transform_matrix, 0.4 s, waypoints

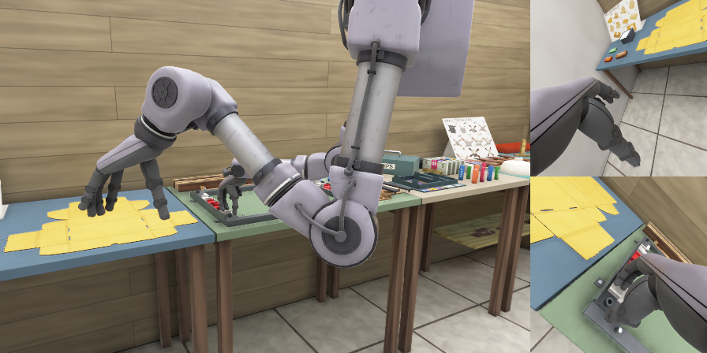R 534 -364 48, -4 4 -100, 81 -58 -6, 46, tips 15 15 124, 23 76 125, 5 76 124, -11 41 66, -27 38 59. L 431 300 256, 0 0 -100, -100 0 0, 96, tips 15 12 123, 26 -105 124, 5 -106 125, -16 -106 122, -40 -102 103. Base. Camera 22 848 462, 29 -93 -22, -95 -30 0
right matrix: 0.579 0.814 -0.043 0.534 0.815 -0.578 0.035 -0.364 0.004 -0.055 -0.998 0.048; gripper: 0.046; thumb: 0.015 0.015 0.124; index: 0.023 0.076 0.125; middle: 0.005 0.076 0.124; ring: -0.011 0.041 0.066; little: -0.027 0.038 0.059
left matrix: 0.000 -1.000 0.001 0.431 -1.000 0.000 0.000 0.300 0.000 -0.001 -1.000 0.256; gripper: 0.096; thumb: 0.015 0.012 0.123; index: 0.026 -0.105 0.124; middle: 0.005 -0.106 0.125; ring: -0.016 -0.106 0.122; little: -0.040 -0.102 0.103
base: 0.000 0.000 0.000

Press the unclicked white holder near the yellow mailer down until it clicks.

right matrix: 0.580 0.813 -0.054 0.527 0.815 -0.578 0.040 -0.361 0.002 -0.067 -0.998 0.024; gripper: 0.049; index: 0.023 0.080 0.125; middle: 0.005 0.080 0.126
left matrix: 0.000 -1.000 0.000 0.430 -1.000 0.000 0.000 0.300 0.000 0.000 -1.000 0.255
